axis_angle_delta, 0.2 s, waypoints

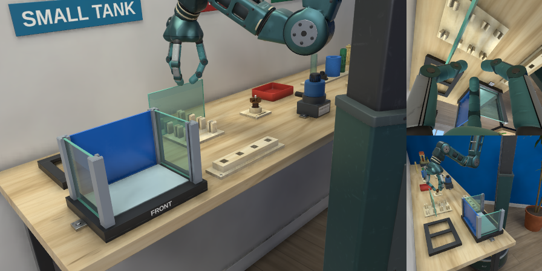R 324 327 1013, -7 9 -99, -84 -54 1, 27, tips 0 -22 152, 19 11 152, -19 11 152. Base. Camera -608 411 1238, 92 -12 -38, -16 -99 -6

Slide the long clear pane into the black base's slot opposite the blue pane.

position: 4.4 -0.7 -0.6; rotation: 0.97 0.25 -0.04 1.2; gripper: 2.8; thumb: 0.0 0.0 0.0; index: 0.0 0.0 0.0; middle: 0.1 0.0 0.0
base: 0.0 0.0 0.0
